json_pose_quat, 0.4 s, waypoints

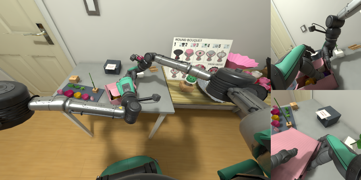R 585 -95 61, -37 33 -87, 89 38 -24, 69, tips 16 -10 123, 15 103 125, 7 43 74, -10 40 66, -21 39 60. L 500 -81 133, 67 -16 -73, -75 -17 -64, 58, tips 15 3 124, 15 -96 125, 6 -43 74, -10 -40 66, -21 -39 59. Base. Camera 146 -19 489, 64 -18 -75, -23 -97 3
{"right": {"position": [0.585, -0.095, 0.061], "rotation": [0.256, -0.557, -0.790, -0.031], "gripper": 0.069, "thumb": [0.016, -0.010, 0.123], "index": [0.015, 0.103, 0.125], "middle": [0.007, 0.043, 0.074], "ring": [-0.010, 0.040, 0.066], "little": [-0.021, 0.039, 0.060]}, "left": {"position": [0.500, -0.081, 0.133], "rotation": [0.173, -0.693, 0.620, -0.326], "gripper": 0.058, "thumb": [0.015, 0.003, 0.124], "index": [0.015, -0.096, 0.125], "middle": [0.006, -0.043, 0.074], "ring": [-0.010, -0.040, 0.066], "little": [-0.021, -0.039, 0.059]}, "base": [0.000, 0.000, 0.000]}

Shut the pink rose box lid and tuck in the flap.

{"right": {"position": [0.584, -0.095, 0.052], "rotation": [0.250, -0.554, -0.793, -0.037], "gripper": 0.053, "thumb": [0.006, 0.007, 0.126], "index": [0.015, 0.099, 0.126], "ring": [-0.010, 0.040, 0.065], "little": [-0.021, 0.039, 0.059]}, "left": {"position": [0.503, -0.080, 0.136], "rotation": [0.173, -0.693, 0.620, -0.325], "gripper": 0.057}}
